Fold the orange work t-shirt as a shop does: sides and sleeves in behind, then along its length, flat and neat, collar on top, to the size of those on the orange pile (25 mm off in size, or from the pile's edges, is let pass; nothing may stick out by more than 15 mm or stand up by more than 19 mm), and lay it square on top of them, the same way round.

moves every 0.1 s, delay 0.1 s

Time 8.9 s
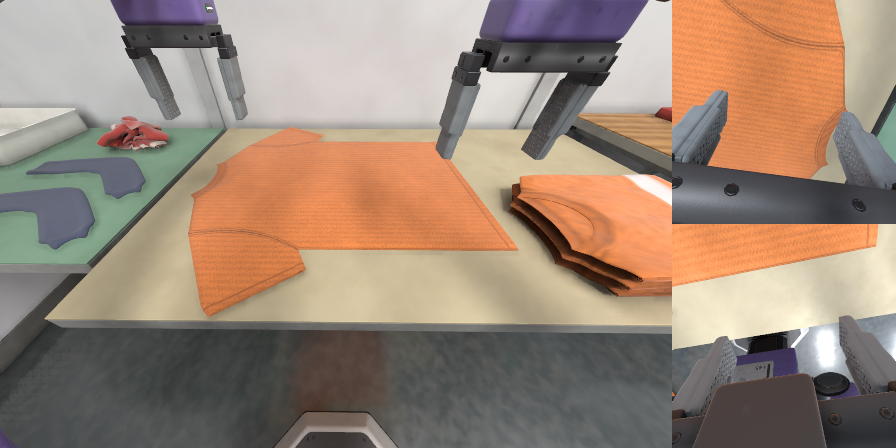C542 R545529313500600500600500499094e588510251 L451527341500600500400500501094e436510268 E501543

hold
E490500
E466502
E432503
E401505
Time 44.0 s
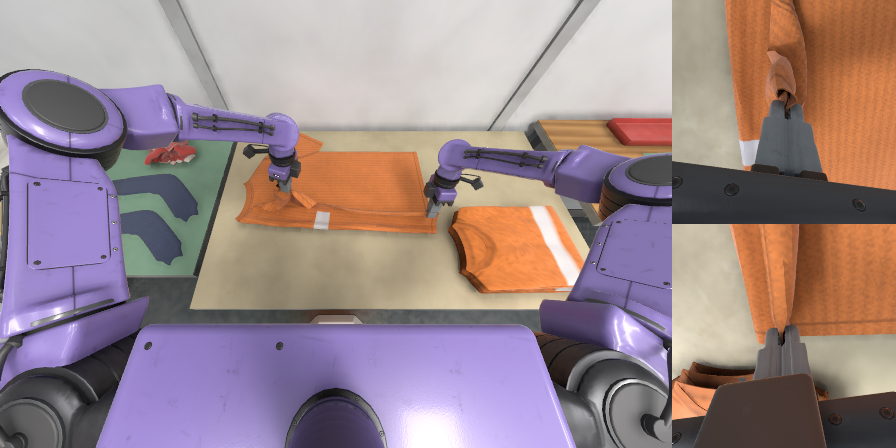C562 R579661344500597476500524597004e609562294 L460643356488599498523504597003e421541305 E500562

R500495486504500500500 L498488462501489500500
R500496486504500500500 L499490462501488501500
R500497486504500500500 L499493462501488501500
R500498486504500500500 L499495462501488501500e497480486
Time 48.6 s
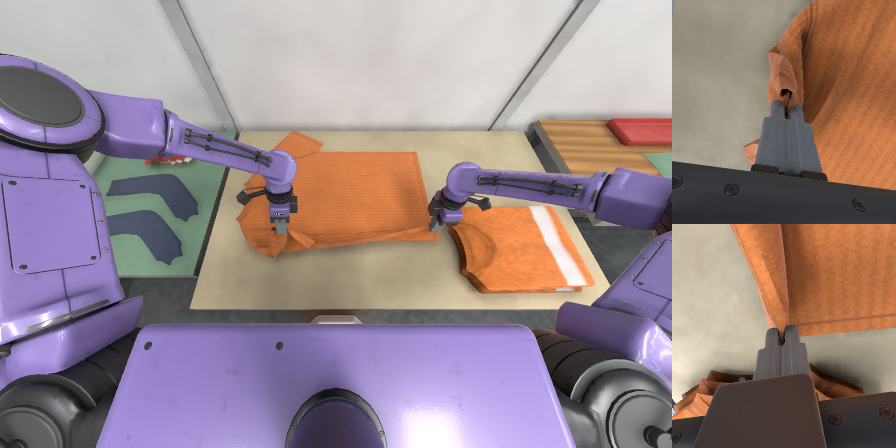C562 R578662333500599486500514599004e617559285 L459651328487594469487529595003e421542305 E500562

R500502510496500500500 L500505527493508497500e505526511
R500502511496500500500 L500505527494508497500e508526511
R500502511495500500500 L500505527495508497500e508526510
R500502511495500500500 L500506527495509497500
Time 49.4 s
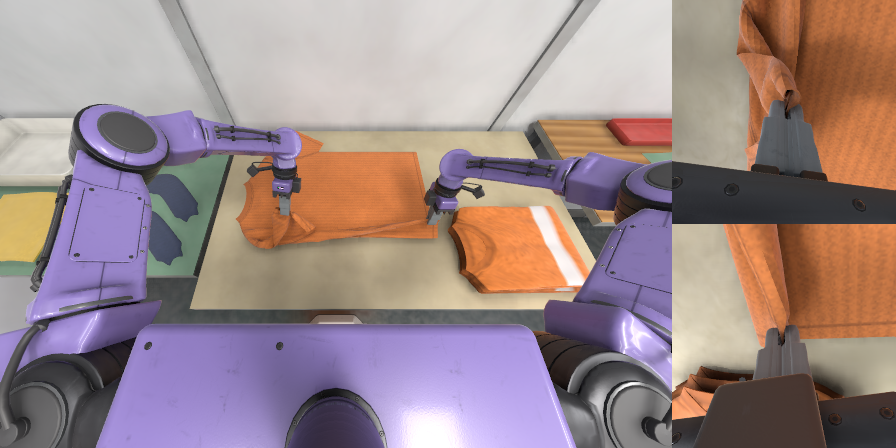C562 R579663340500597476500524597004e610562293 L459655346487591460508541591003e427559311 E500562

R500504510495500500500 L500507525501509495500
R500504510495500500500 L500508525502509495500
R500504509496500500500 L500508524503508494500
R499504509496500500500 L500508523504508495500
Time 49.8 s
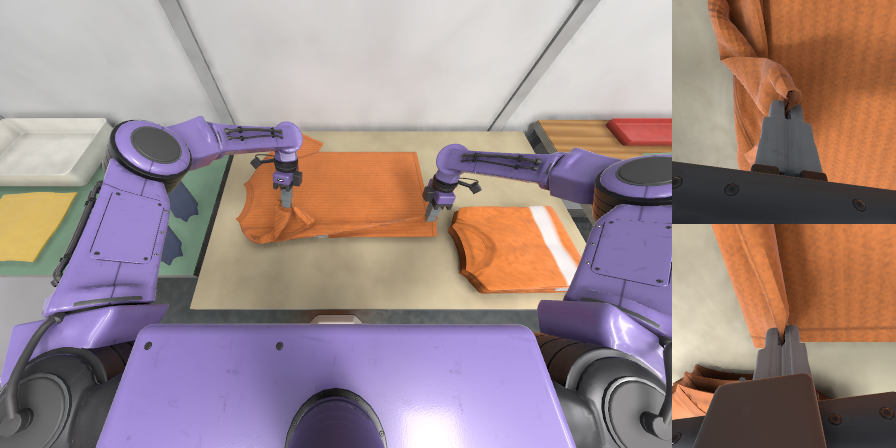C562 R579665344500596470500530596004e606564297 L459657354488592462520540589003e430565313 E500562

R500504508496500500500 L500508522505508494500
R500504508496500500500 L500508521505508494500
R500504507496500500500 L500508520506508494500
R499504507497500500500 L500508519506508495500
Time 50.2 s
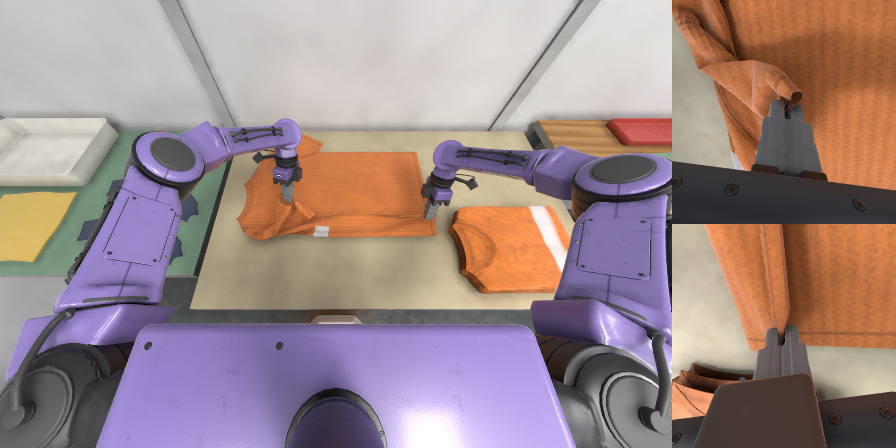C562 R579666347500594466500534594004e601567300 L459660362491594467531534589003e432570313 E500562

R499504506497500500500 L501508517507507495500
R500503506497500500500 L501508516507507494500
R500504505497500500500 L501507515507506494500
R500503505497500500500 L500507514507506494500
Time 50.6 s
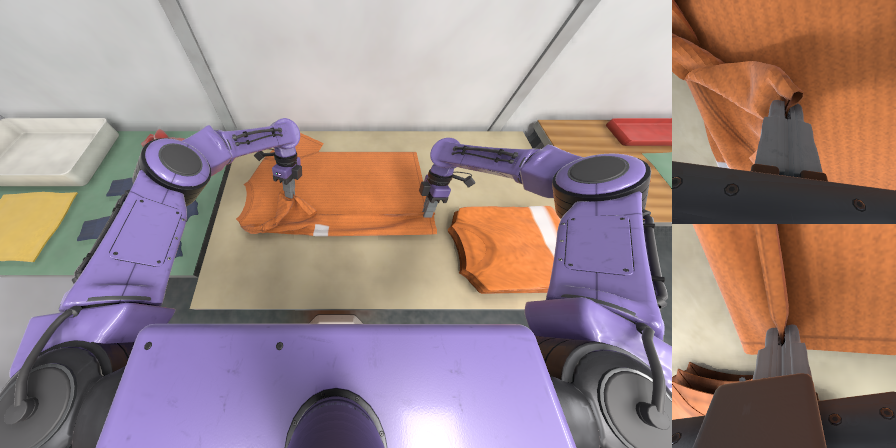C562 R578667349500593463500537593004e598570303 L459663368495597475540525588003e432572313 E500562

R500503505497500500500 L500506513506505495500
R500503504 L500505511506505496500
L500503508
R500501501499500500500 L500502504
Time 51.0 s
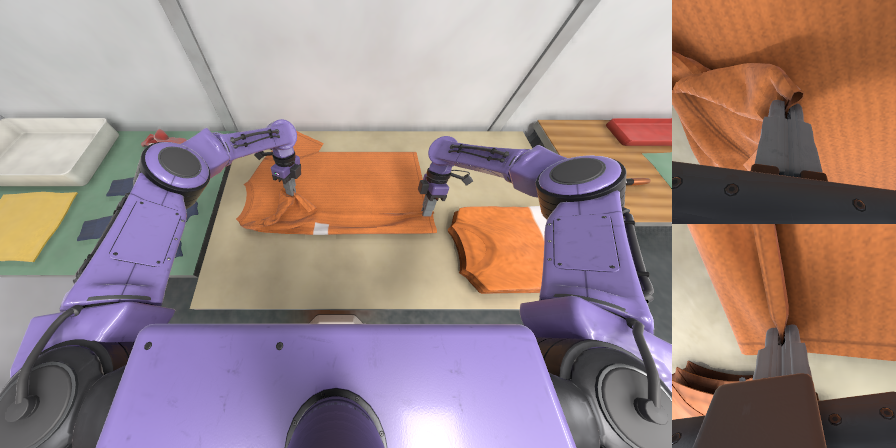C562 R579668350499592460500540592004e595572304 L459665372499598481546517587003e431573313 E500562

hold
hold
hold
hold
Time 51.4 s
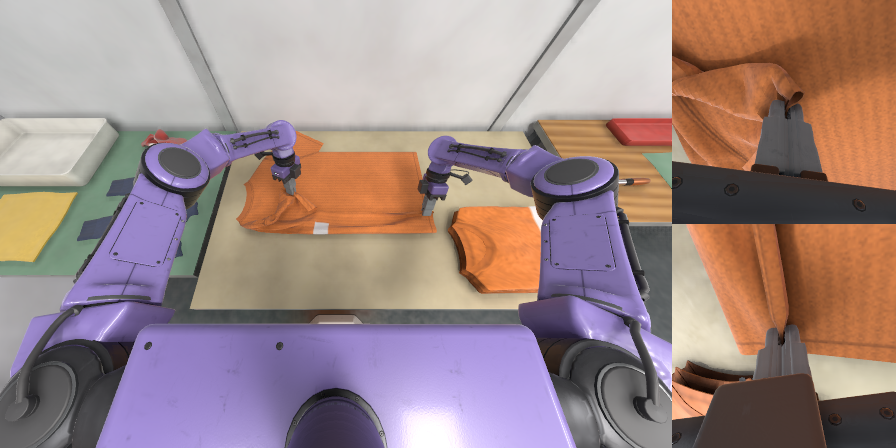C562 R578669351499591459500541591004e595573304 L459665372499598483547516587003e431573313 E500562

hold
R500500500 L500501502501501499500
R500501501 L500502504
R500501502 L500503507502501499500
R500501502 L501504509503501500500
R500501503 L501504510504502500500
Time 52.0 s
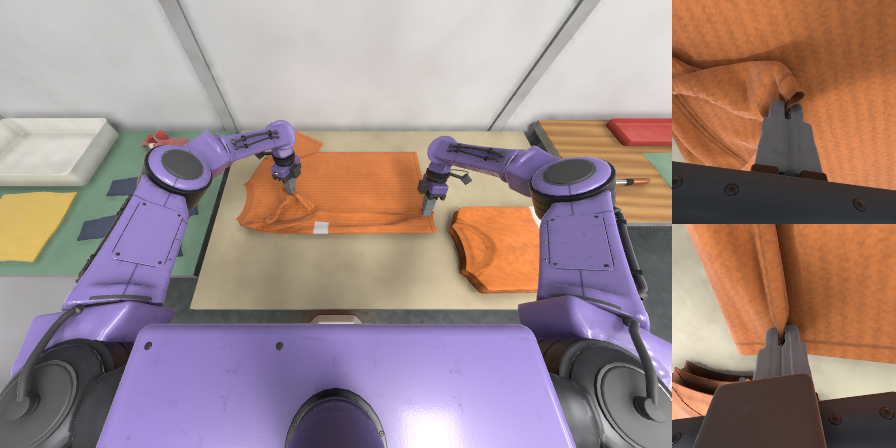C562 R579669351500591459500541591004e594573304 L459666374500599484548514587003e432575313 E500562

R500501503 L501504511504502500500
R500502503 L501504511504502500500
R500502503 L501505511504502500500
R500502503 L501505511504503500500
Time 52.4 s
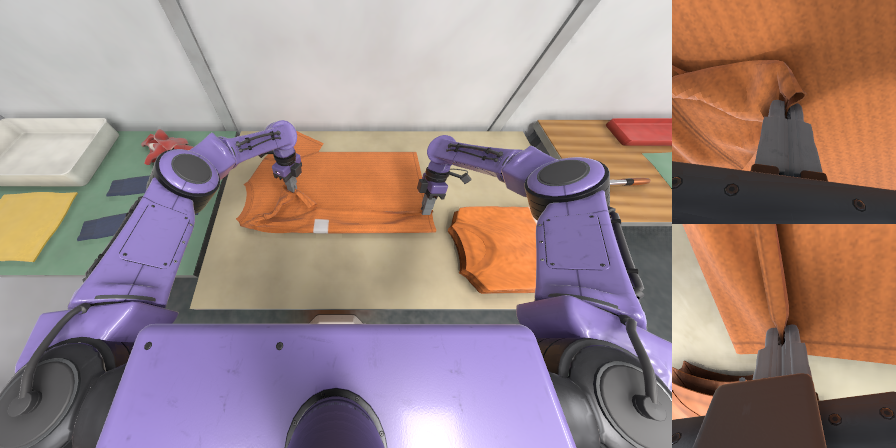C562 R579669352500591459500541591004e593574305 L460668378500599488550510586003e435578313 E500562

R500502503 L501504511504502499500
R500501503 L501504510504502499500
R500501503 L501504509504502500500
L501503508503502500500
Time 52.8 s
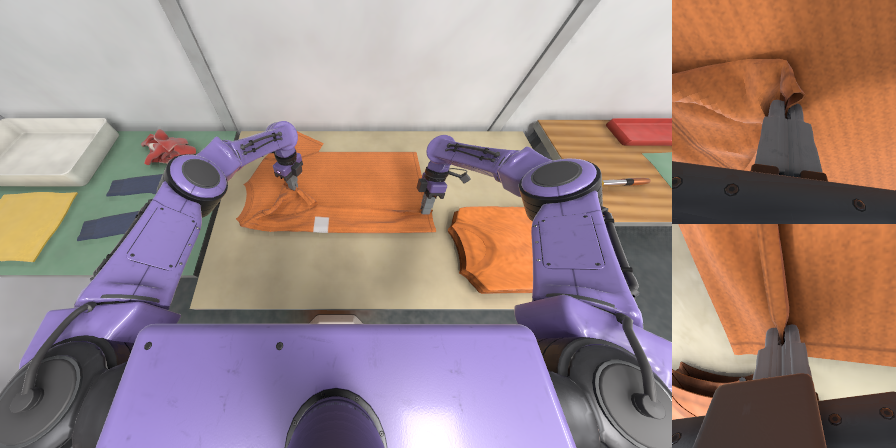C562 R579670353499591459500541591004e592575305 L460669381500600493552506585003e437580312 E500562

R500501502 L500502507503501500500
hold
L500501502
hold
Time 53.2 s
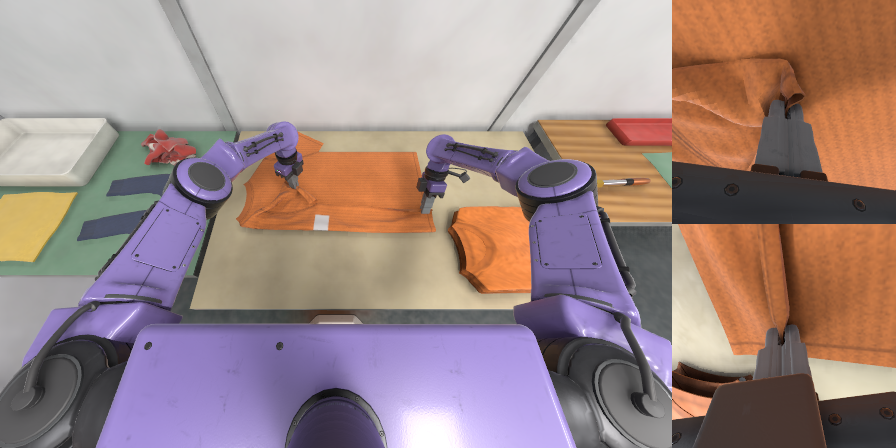C562 R579670354499591459500541591004e591576306 L460670383500600495553504585003e438581312 E500562

hold
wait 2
R500500502501500500514 L501500502500500500515
R500500504502500500518 L502500504501500500519
R500500507504500500500 L504500506502499500500
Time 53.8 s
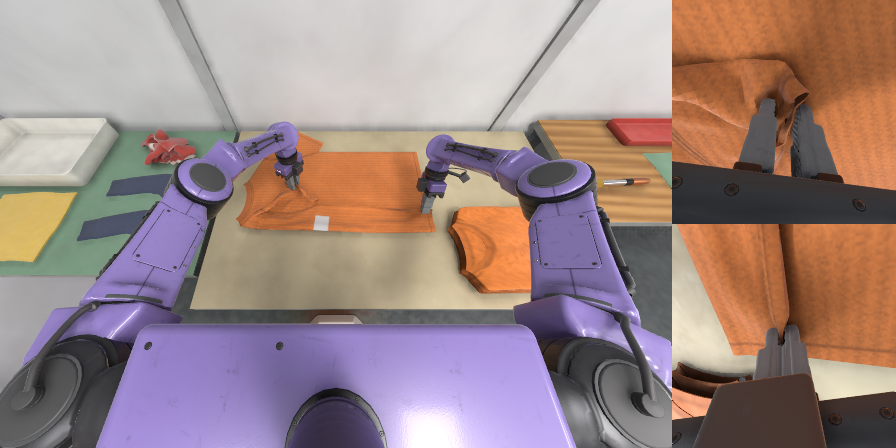C562 R579670354500592460500540592022e591576306 L460670384500600495553504585022e439582312 E500562

R500499510505500500510 L505500507503499500510
R500499512506500500500 L505500509504498500500
R500499514506500500508 L505500510504498500508
R500498515506500500500 L506499512505498500500
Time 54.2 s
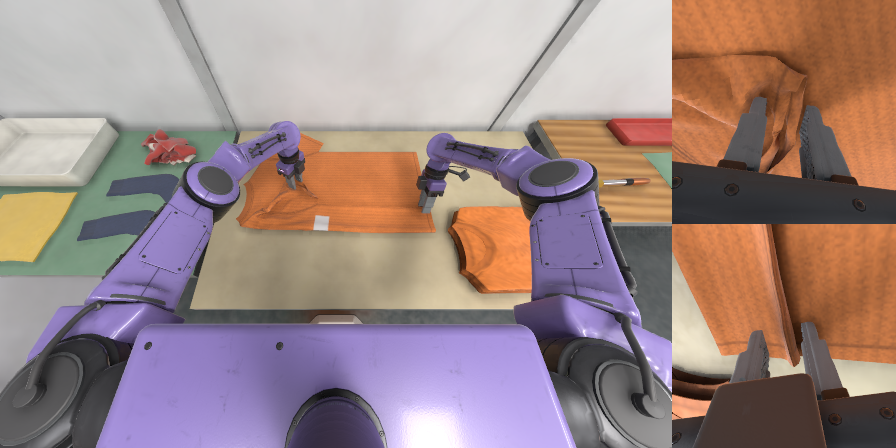C562 R579670358500594466500534594040e591575306 L462670386500600499551501586040e442584312 E500562

R499497516507500500500 L507498513505498500500
R500495516507500500500 L507496514505498500500
R500494516508500500500 L508495512505498500500e523517494
R500492515508500500500e505495498 L507492511505498500500e511505498
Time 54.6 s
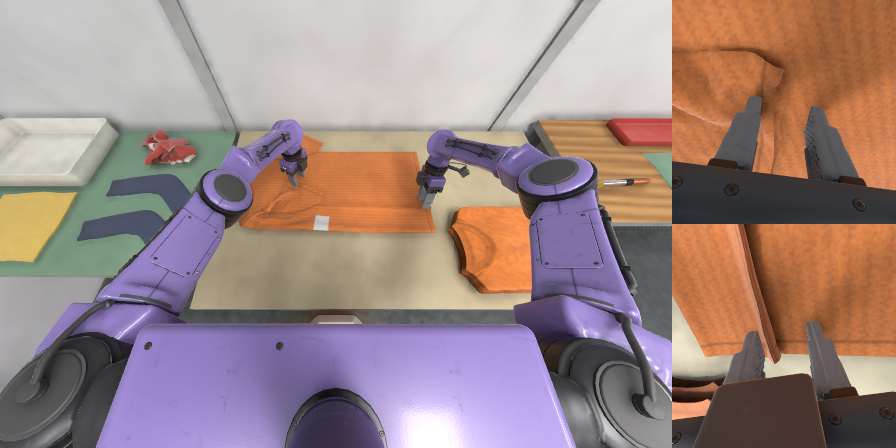C562 R579669363500596473500527596040e591574306 L465669391500600505550496587040e448588310 E500562

R500490513508500500500e508493497 L506491509505498500500e495490504
R500488510507500500500 L504488508505498500500e484477507
R500486507507500500500 L503486505505498500500
R500483503507500500500 L500484501504498500500
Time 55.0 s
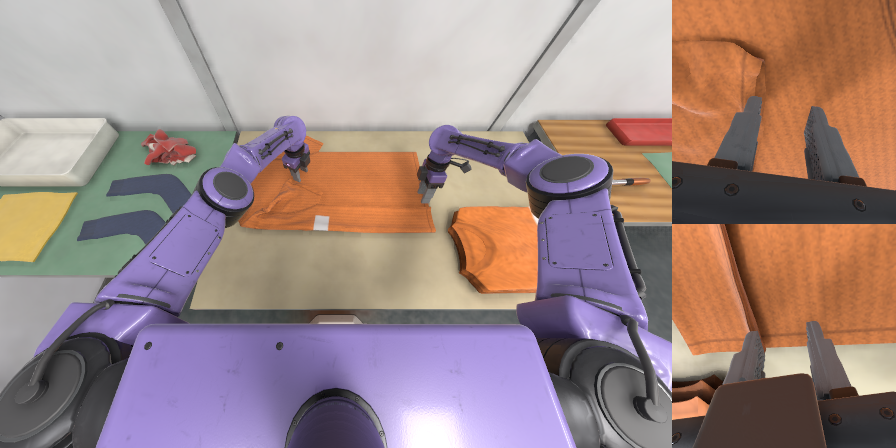C562 R579665367500598482500518598040e594571305 L466665394500599510548491588040e445583311 E500562

R500482499507500500500 L500482497504498499500
R500480496506500500500 L498480494504498499500
R500480494506500500500 L497480492504498499500
R499480492505500500500 L497480490
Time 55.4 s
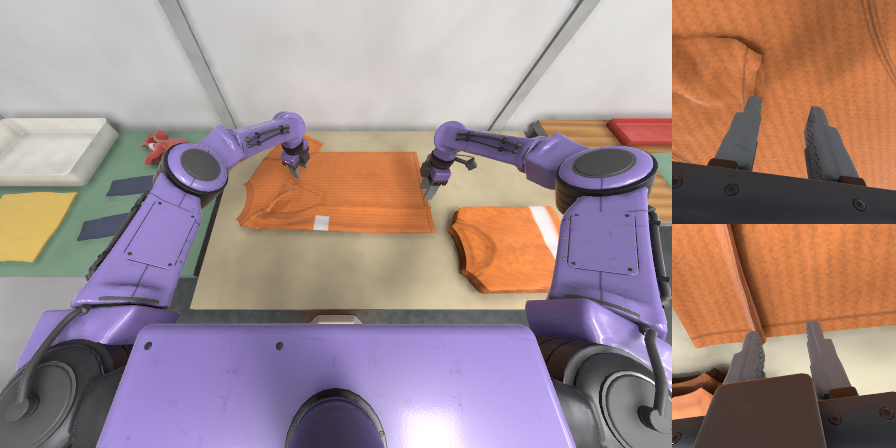C562 R579659367500599490500510599040e599564302 L466659392500599515545486588040e437570313 E500562

R500483491504500500500 L497482490502499500500
R500488493 L498487493501499500500
hold
hold
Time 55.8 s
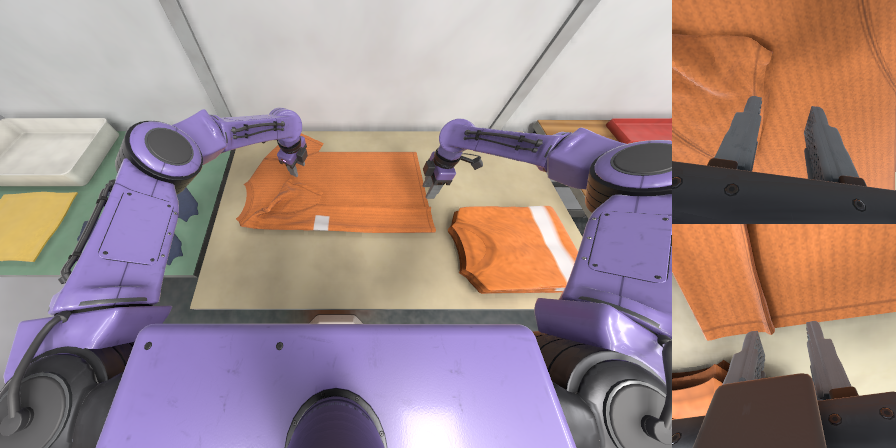C561 R579654365500600493500507600040e603560299 L465654390500598517544484588040e433563313 E500562

hold
hold
hold
R500500495500500500495 L493499491500499500495
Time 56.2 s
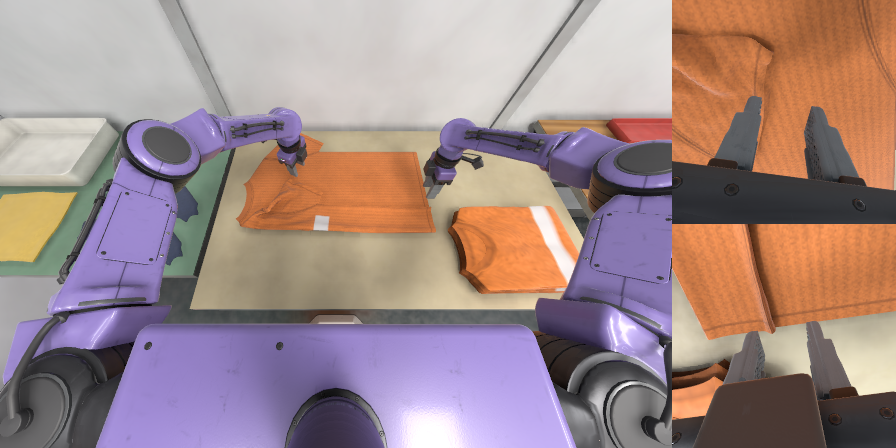C562 R579654364500600493500507600040e603560298 L465654390500599517544485588040e433563312 E500562

R499500489501500500500 L485499482500497500500
R499500484 L477498474499496499500
R498500481502500500500 L474498469499495499500
R499501479502500500500e515496487 L472499465499495499500
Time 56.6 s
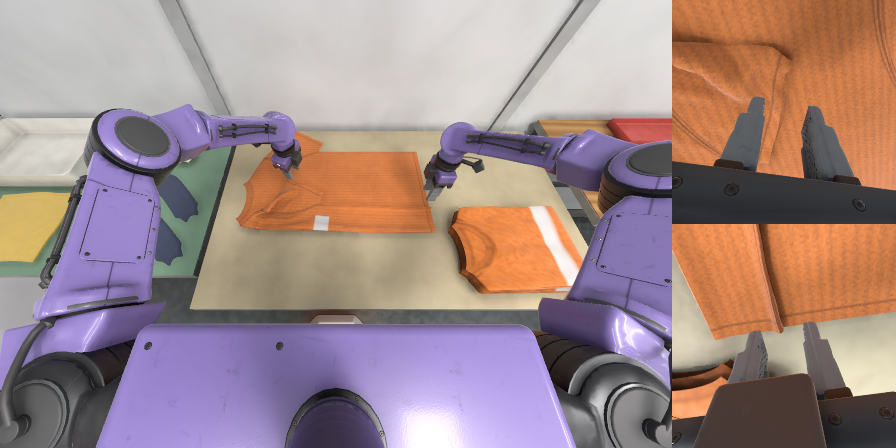C562 R578654360500600494500506600035e606558296 L459654383500599517540485590035e425556311 E500562

R499503478502500500500e516496485 L470500463499494499500
R499504478502500500500e515498486 L469501462498494499500
R499505478502500500500 L469502462498493499500
R499505478503500500500 L470504461498493499500
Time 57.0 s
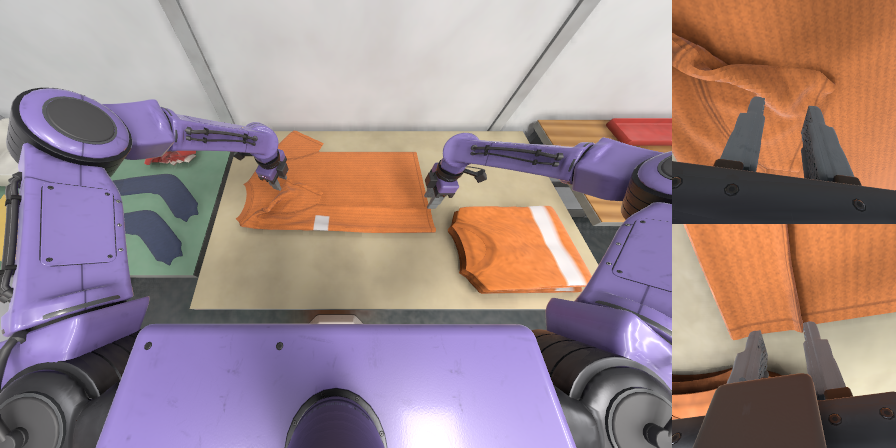C562 R578656353500600497500503600035e611557291 L449654371500599516534485593035e416547306 E500562

R499507479 L470506462498492499500
R499508479503500500500 L472508463497492499500
R499509481 L474509465497492499500e482490487
R499511482503500500500 L476511467498492499500e485493489
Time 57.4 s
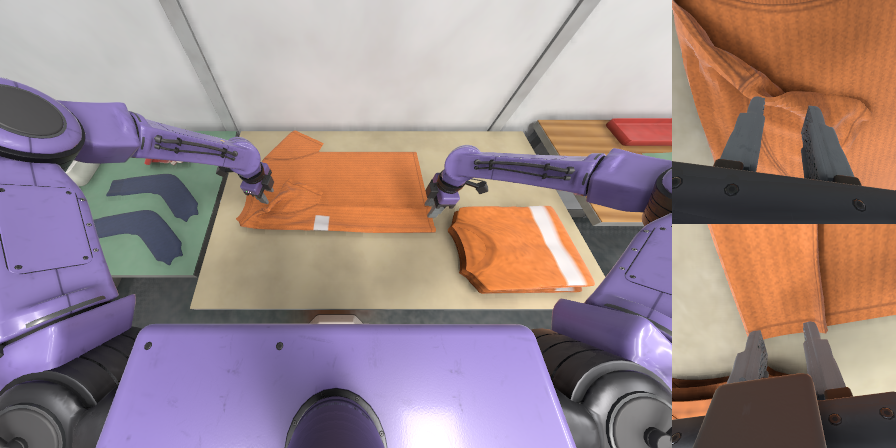C562 R578658346500600500500500600035e615556287 L439656358500599514525487596035e409541301 E500562

R499511484 L478511470498492500500e488494491
R500512486503500500500 L481513473498492500500
R500512488 L483513476498492499500
R500513490503500500500 L486515480498493499500
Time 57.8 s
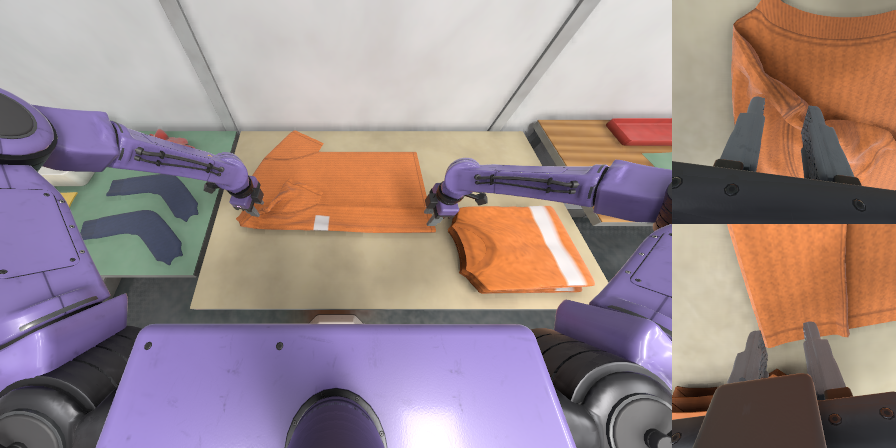C562 R578662341500600503500497600035e617557285 L433661349500599512516488598035e406540299 E500562

R500513491 L488515483498493499500
R500513493503500500500 L491515486498493499500
R500513495 L493515489499493499500
R500513496502500500500 L495515492499494500500
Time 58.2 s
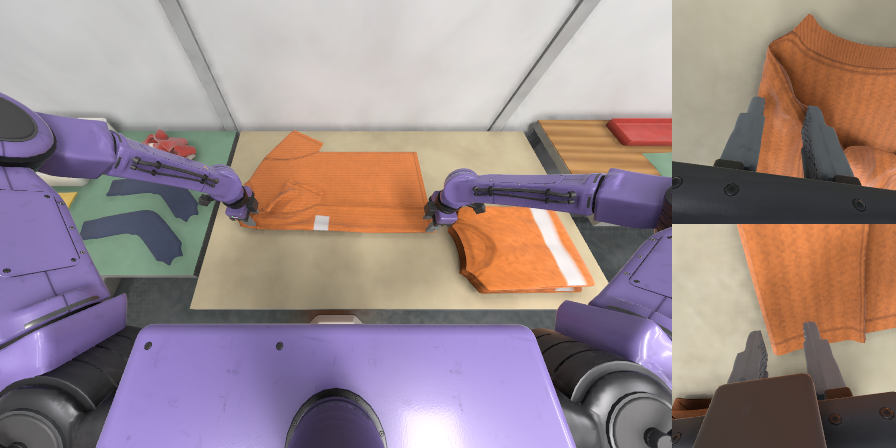C562 R578667339500600506500494600035e618558284 L429666344500600510508490599035e405541299 E500562

R500512497502500500500 L496514494499495500500
R500510498 L497512497499495500500
R500508499502500500500 L499511498499496499500
R500505500
